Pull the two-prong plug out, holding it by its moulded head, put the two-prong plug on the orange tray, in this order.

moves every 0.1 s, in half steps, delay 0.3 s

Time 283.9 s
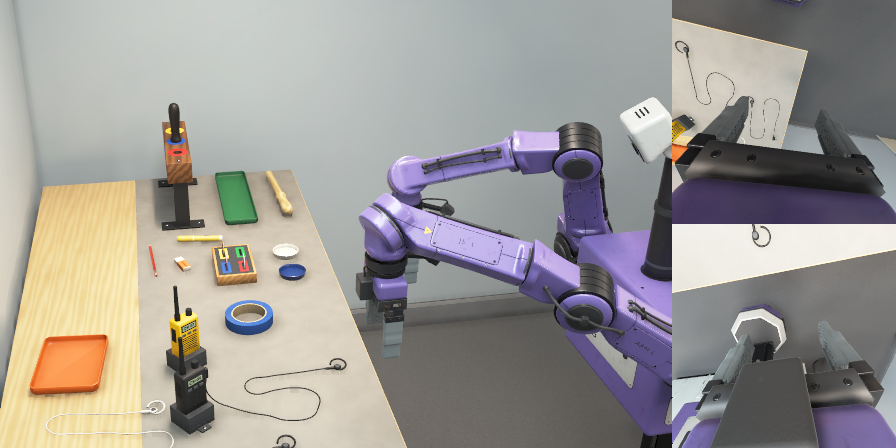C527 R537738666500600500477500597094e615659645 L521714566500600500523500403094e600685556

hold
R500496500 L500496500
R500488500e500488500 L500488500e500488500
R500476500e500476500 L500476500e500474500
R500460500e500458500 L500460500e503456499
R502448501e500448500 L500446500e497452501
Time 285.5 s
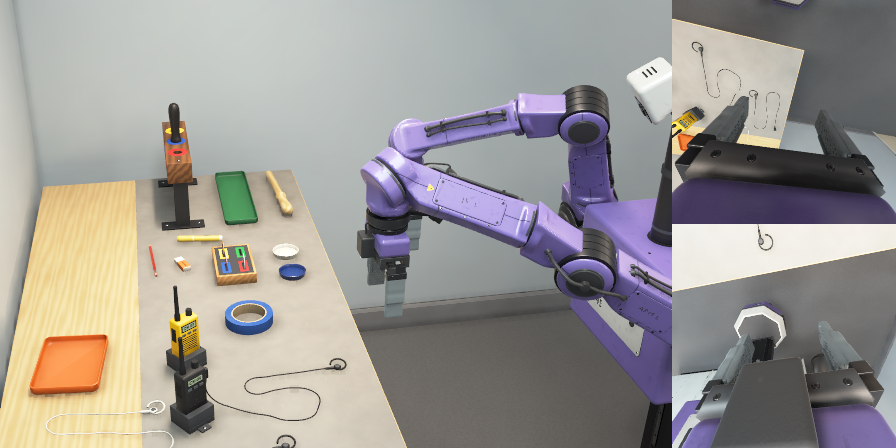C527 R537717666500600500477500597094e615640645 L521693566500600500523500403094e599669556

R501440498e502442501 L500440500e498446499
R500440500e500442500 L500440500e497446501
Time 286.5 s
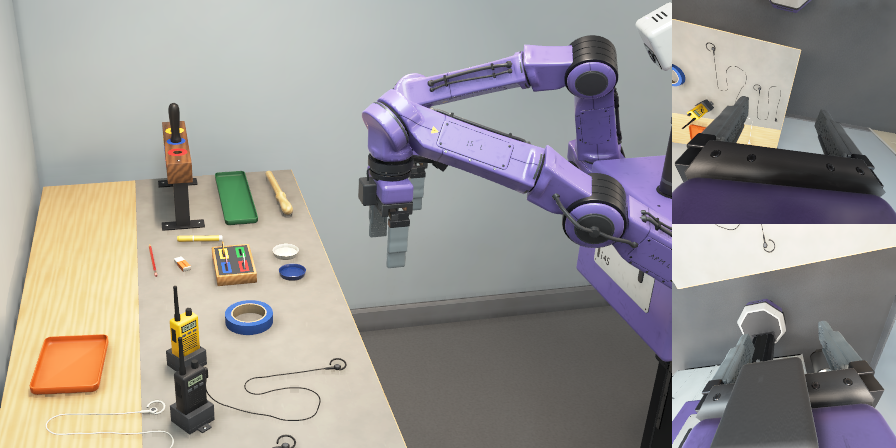C527 R537694666500600500477500597094e615617645 L521670566500600500523500403094e599645556

hold
hold
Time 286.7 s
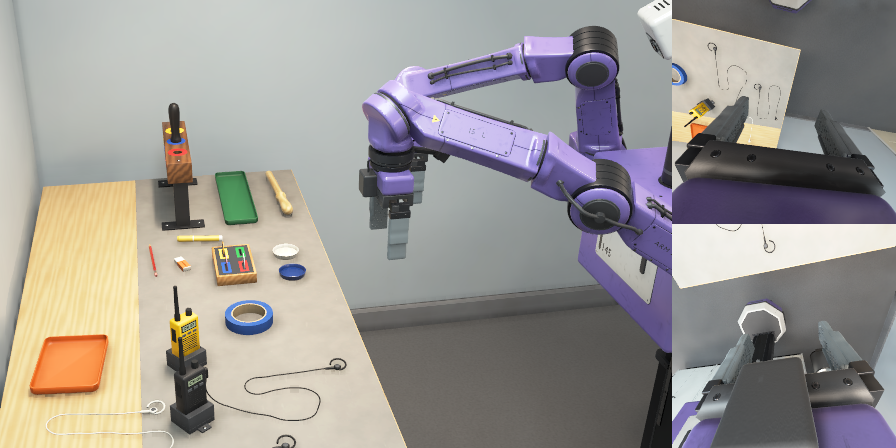C527 R537691666500600500477500597094e615612645 L521667566500600500523500403094e600639556

hold
hold
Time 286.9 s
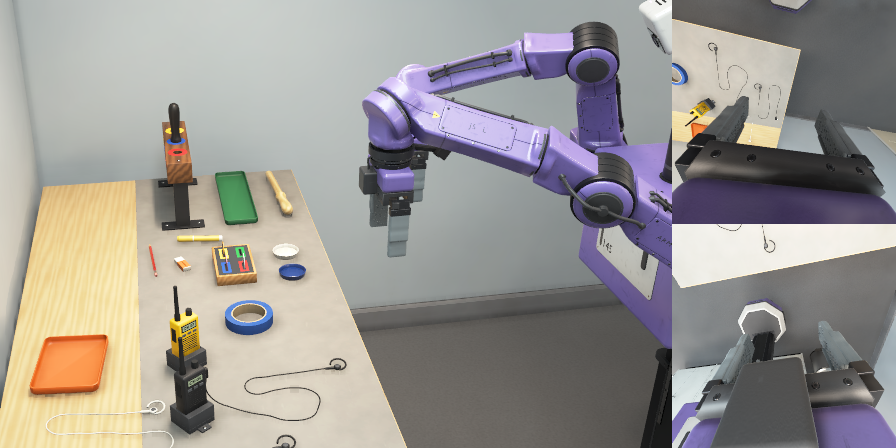C527 R537691666500600500477500597094e614611645 L521666566500600500523500403094e600638556

Re502496513
R500498500e504490530
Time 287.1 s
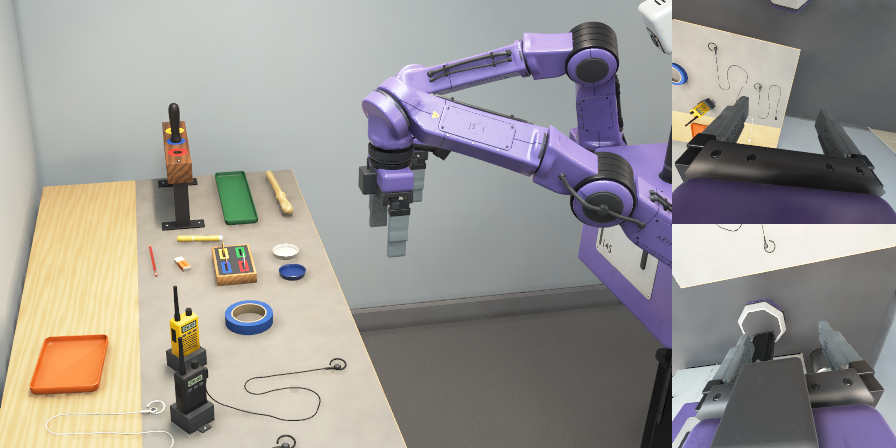C527 R537691666500600500477500597094e615611645 L521666566500600500523500403094e600638555

Re506486542
hold
hold
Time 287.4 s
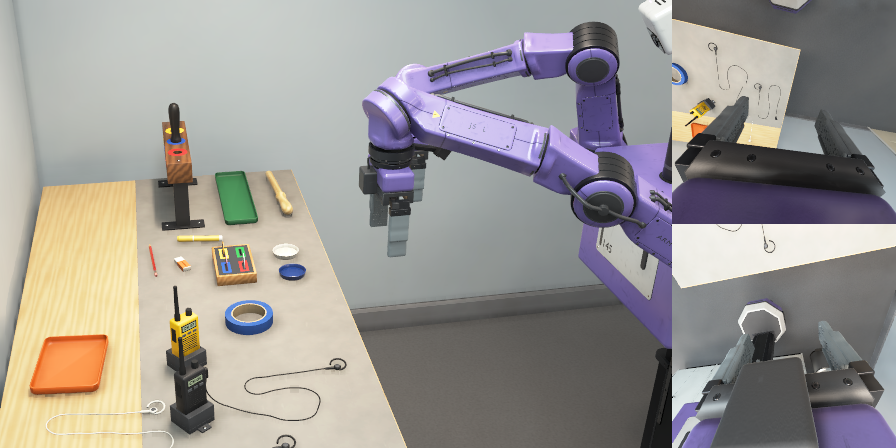C527 R537690666500600500477500597094e615611645 L521666566500600500523500403094e600638555

hold
hold
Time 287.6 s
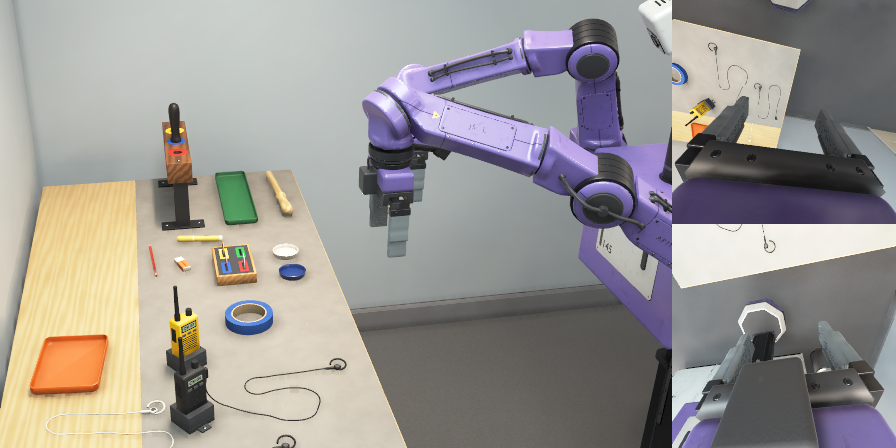C527 R537690666500600500477500597094e615610648 L521666566500600500523500403094e600638556

hold
B500500495
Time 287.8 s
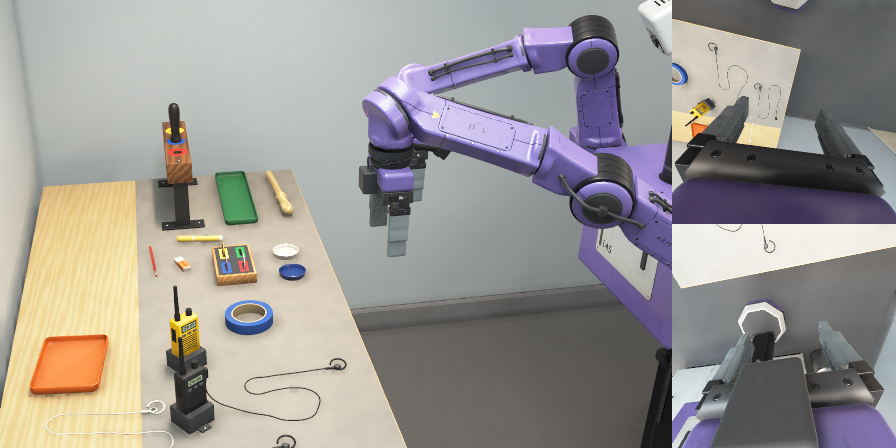C527 R537690666500600500477500597094e615610650 L521666566500600500523500403094e600638556

B500500485
B500500471
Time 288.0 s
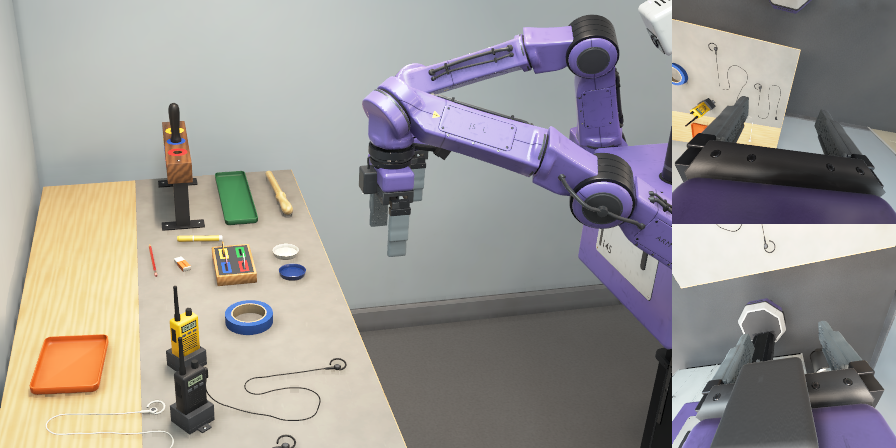C527 R537690666500600500477500597094e615610650 L521666566500600500523500403094e600638556

L500498504 B500500457
R501500505 L500498507 B500500445
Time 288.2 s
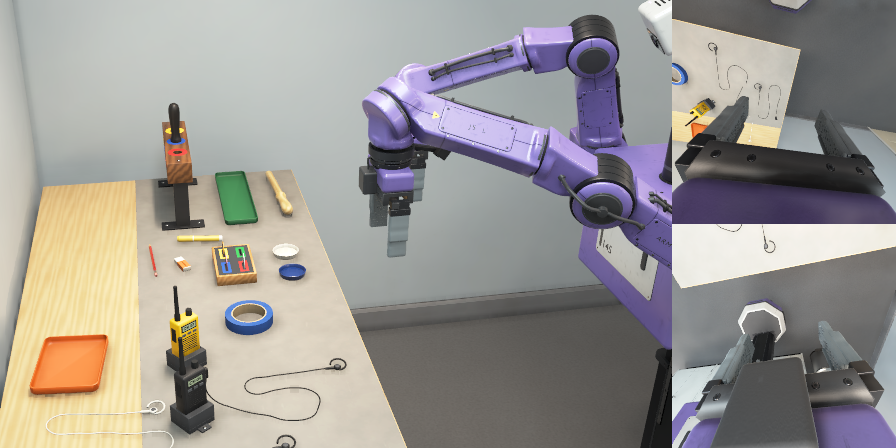C527 R537690666500600500477500597094e615610651 L521666566500600500523500403094e600638556

R501500505 L500500507 B500500435
B500500427
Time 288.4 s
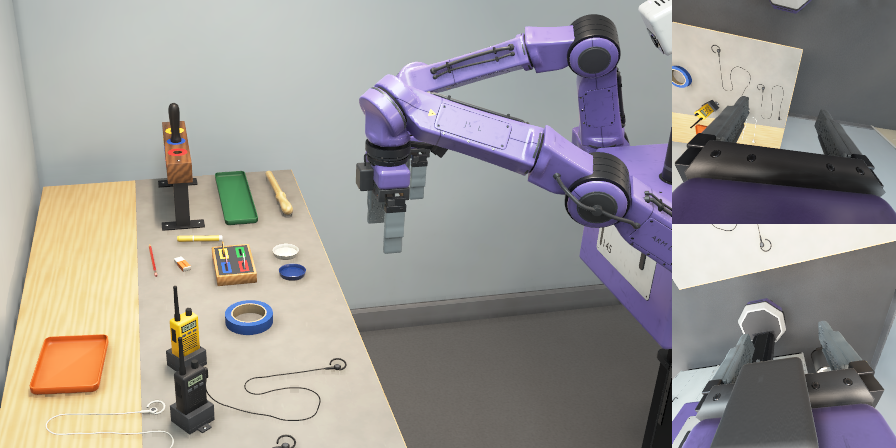C527 R539690670500600500480500598094e617610652 L520666571500600500520500402094e598638558

L501500503 B500500421
B500500417
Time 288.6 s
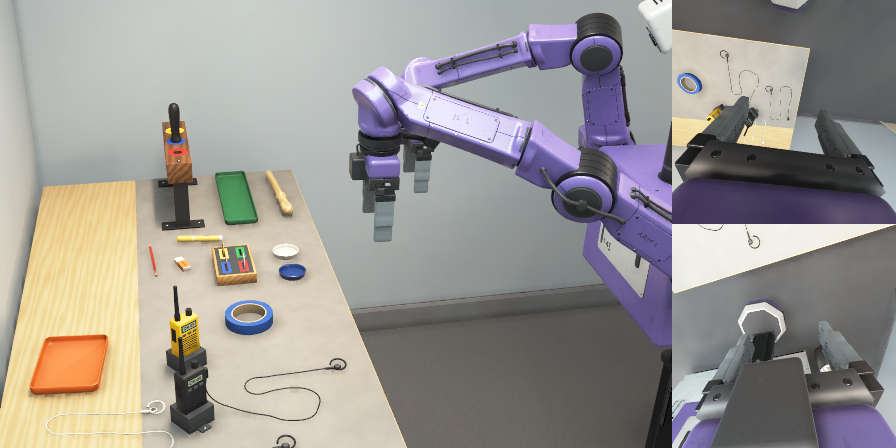C527 R543690679500600500487500599094e619610655 L517666581500600500513500401094e594639563

R502500501 B500500416
B500500417
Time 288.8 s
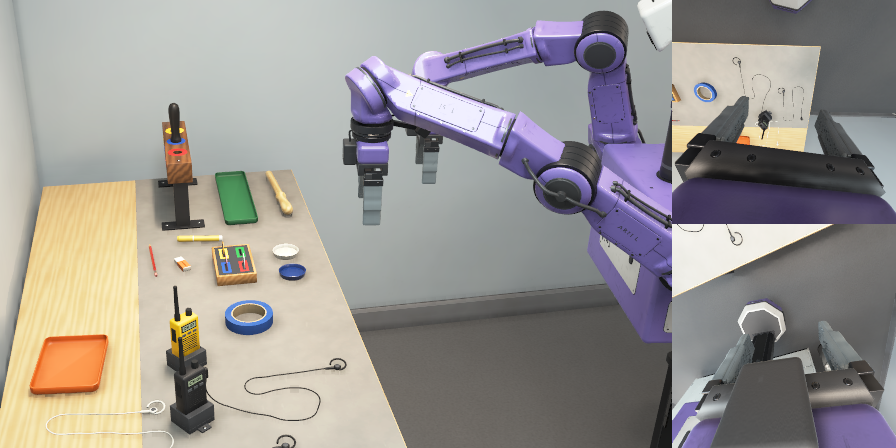C527 R550690691500600500497500600094e624610660 L514666597500600500503500400094e589639570

B500500420
B500500426
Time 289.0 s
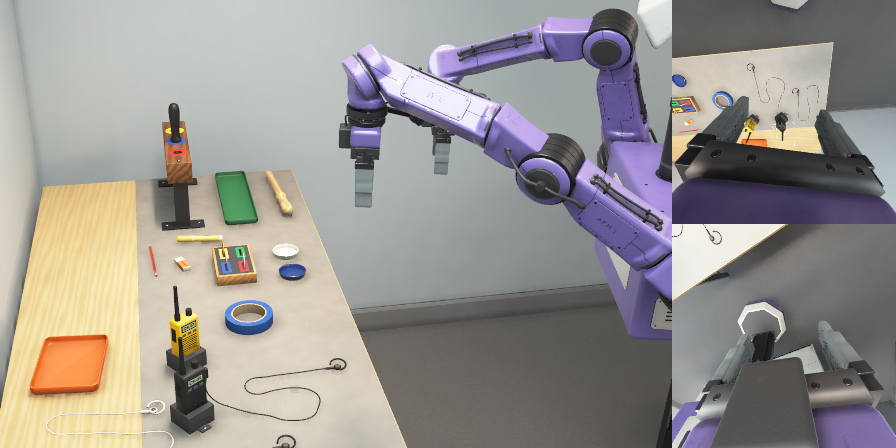C527 R560690704500600500508500600094e629610664 L513666614500600500491500400094e584639579

R501498498 B500500434
B500500444
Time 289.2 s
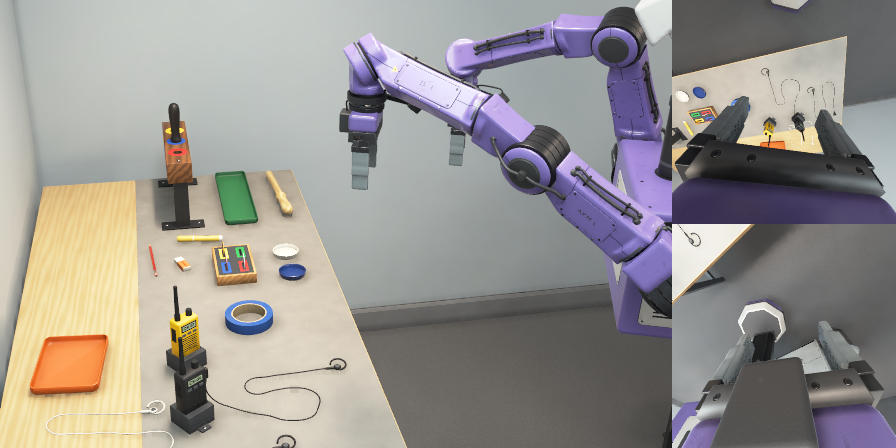C527 R571690716500600500520500598094e635609668 L514666632500600500480500402094e581639589

R499498497 B500500455
B500500467
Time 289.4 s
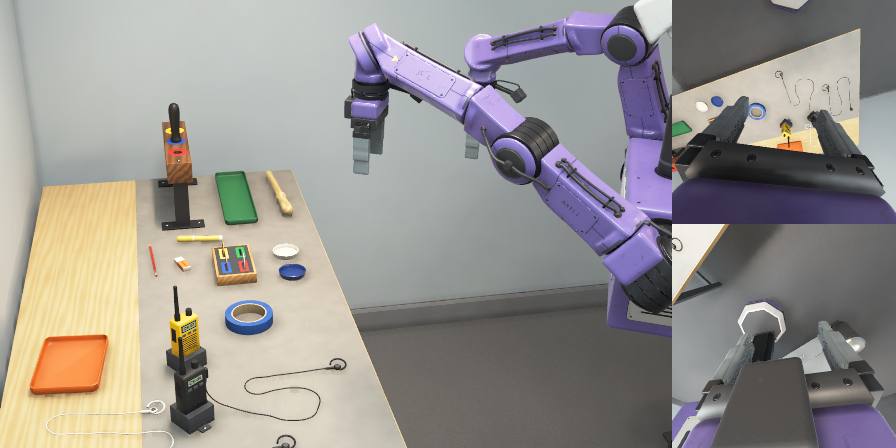C527 R582690725500600500530500595094e641609671 L517666648500600500470500405094e578639598

L498500496 B500500481
R498500496 L499500495 B502500493
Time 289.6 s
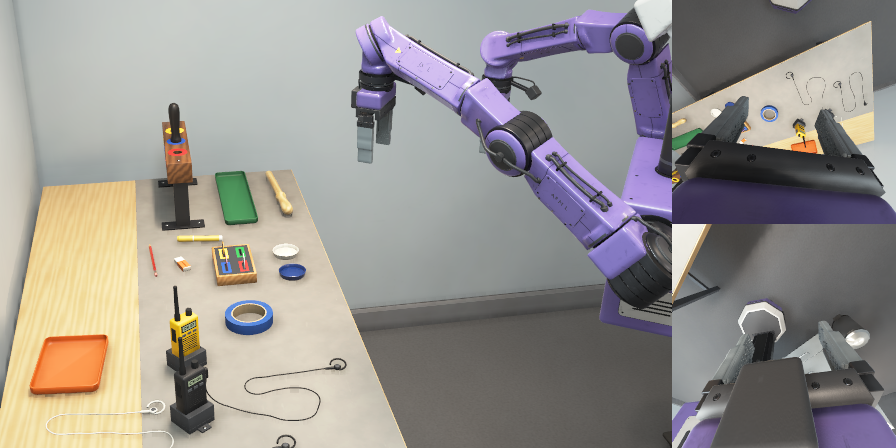C527 R591690731500600500538500592094e645609672 L520666660500600500462500408094e577639605

R496500495 L497500494 B507500500
B516500501
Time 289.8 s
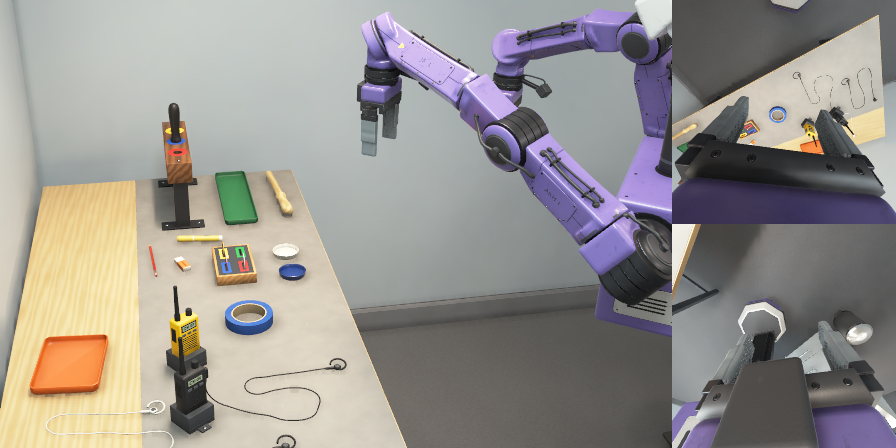C527 R598690735500600500543500590094e648609673 L522666667500600500457500410094e577639609

B527500501
R493502505 B537500500
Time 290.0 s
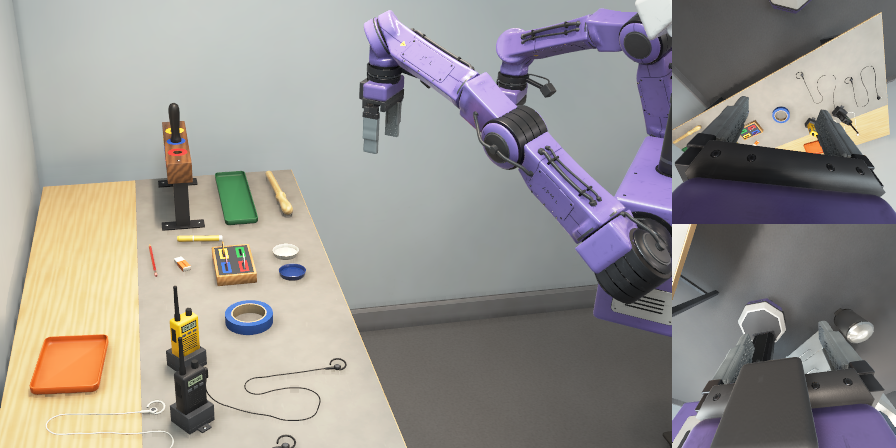C527 R599690736500600500544500590094e649609674 L523666669500600500456500410094e577639611

B545500500
B553500500
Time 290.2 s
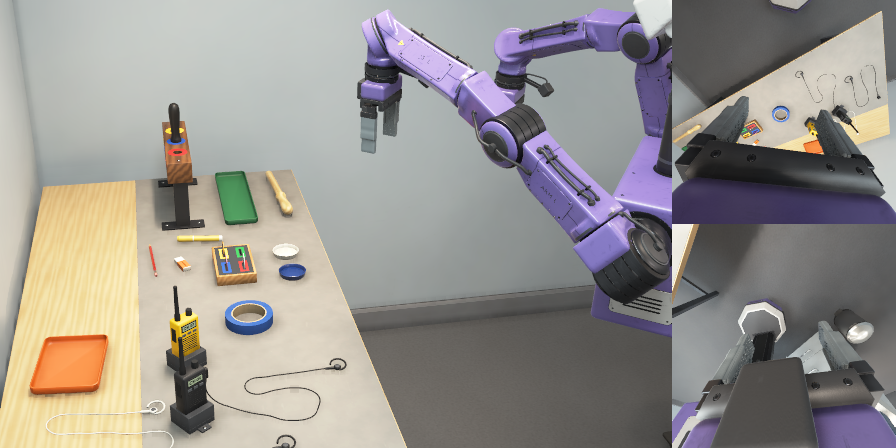C527 R597690736500600500544500590094e647610675 L521666669500600500456500410094e574638611

B560500500
B566500500
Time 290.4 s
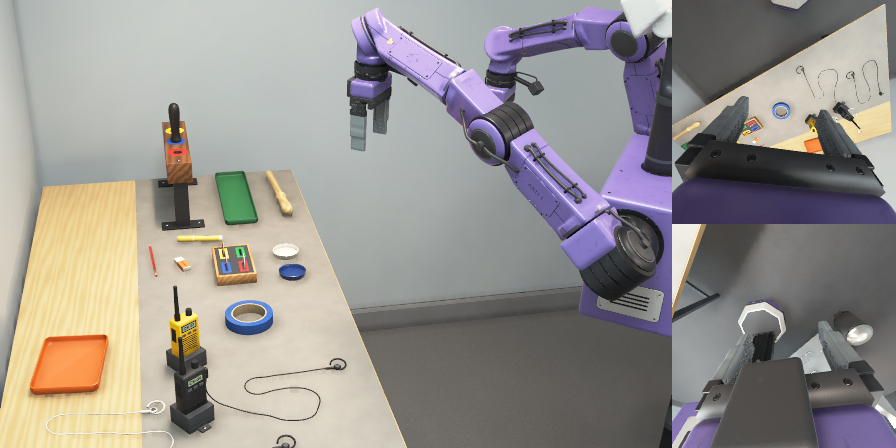C527 R591690739500600500544500590094e640610677 L515666672500600500456500410094e568638614

B570500500
B573500500
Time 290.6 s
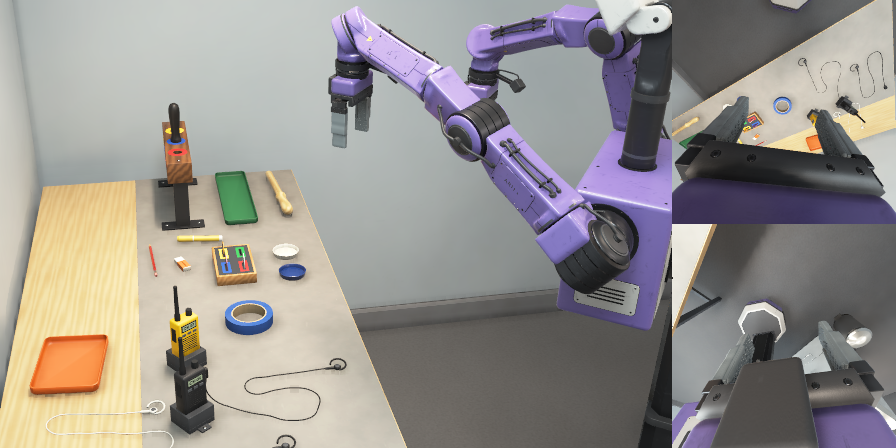C527 R581690744500600500544500590094e631610682 L505666677500600500456500410094e559638618

B576500500
B577500500
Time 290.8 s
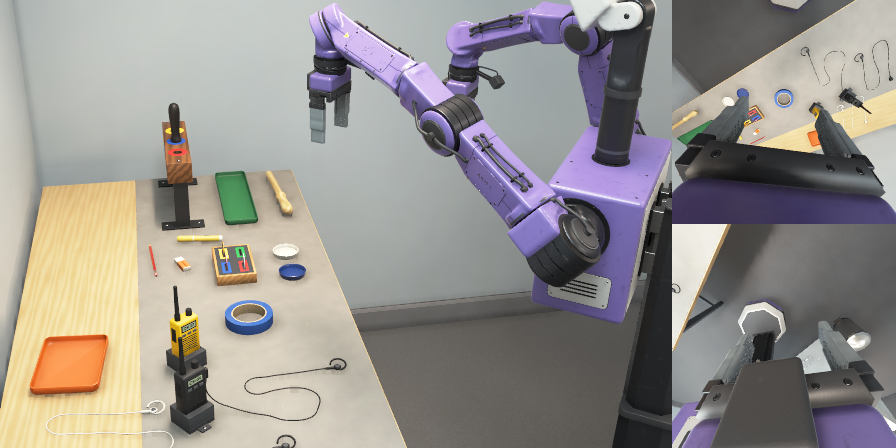C527 R570690749500600500544500590094e620610688 L494666682500600500456500410094e548638624

B576500500
B573500500
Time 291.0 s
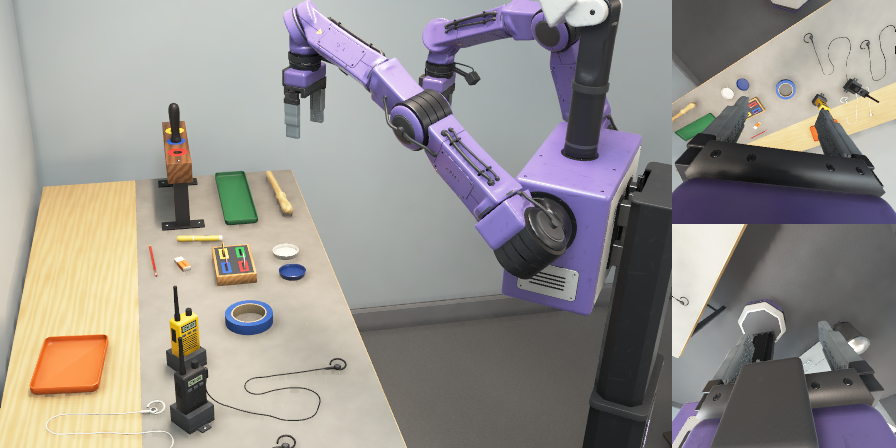C527 R557690756500600500544500590094e607610694 L481666688500600500456500410094e535638630

B570500500
B566500499
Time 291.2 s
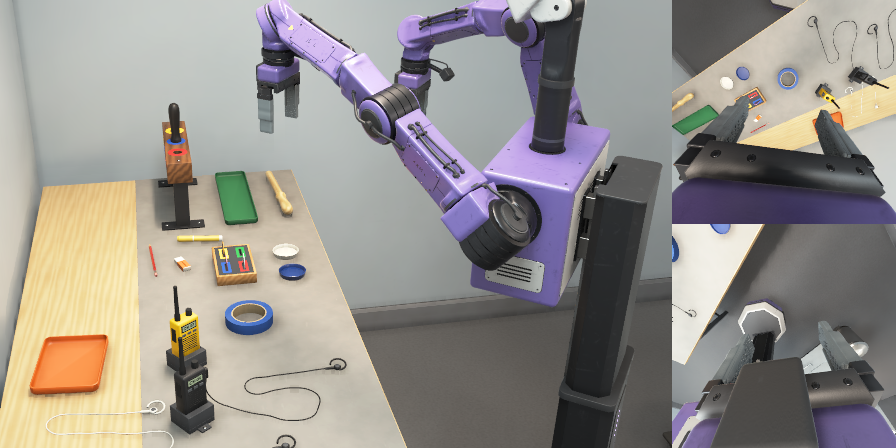C527 R543690763500600500544500590094e593610701 L467666695500600500456500410094e521638637

B560500499
B553500500
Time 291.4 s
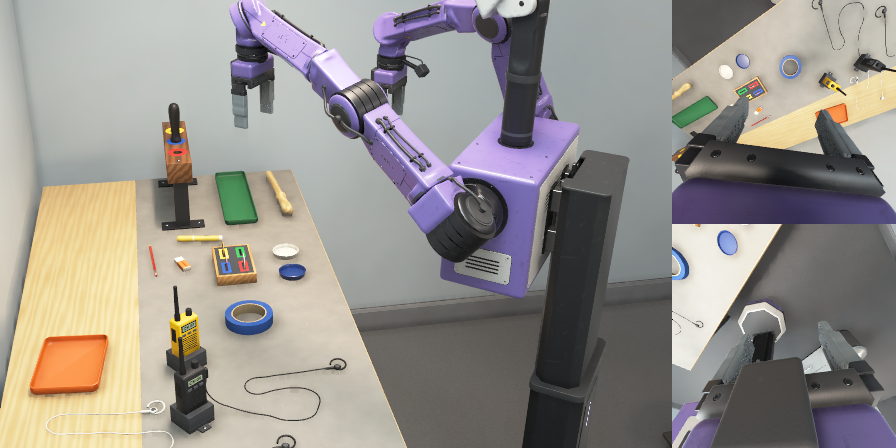C527 R529690769500600500544500590094e580610707 L453666702500600500456500410094e508638644

B545500500
B537500500
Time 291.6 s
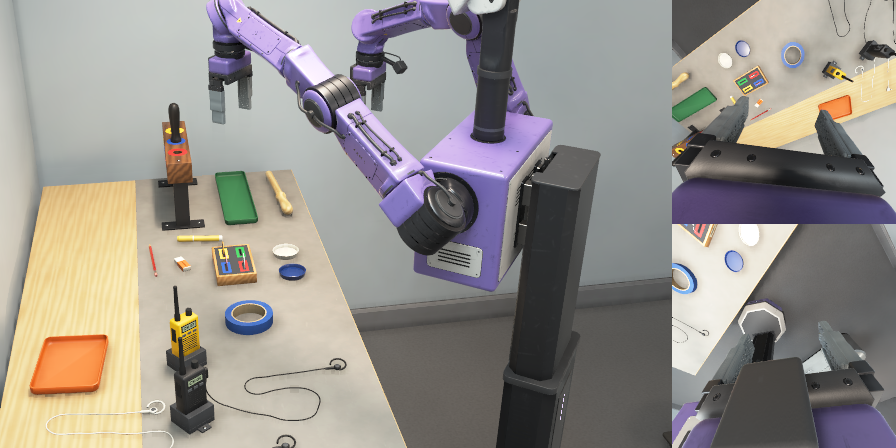C527 R517690775500600500544500590094e568610713 L441666708500600500456500410094e496638650

B528500500
B518500500
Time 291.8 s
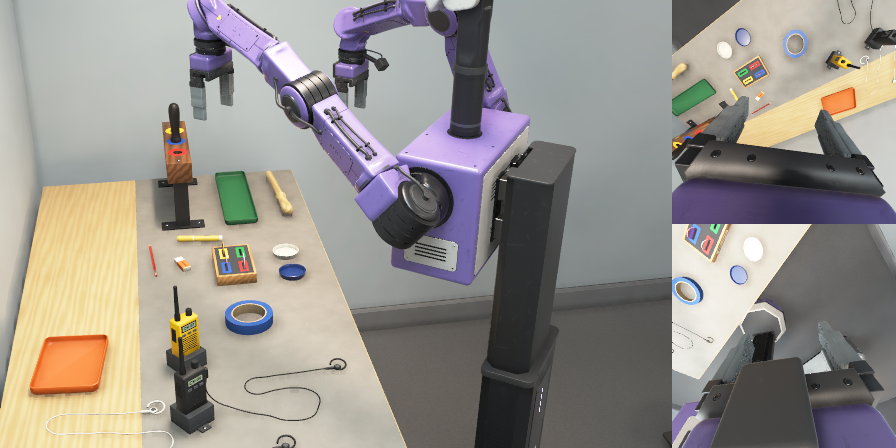C527 R507691780500600500544500590094e558610718 L431667713500600500456500410094e486638654

hold
hold
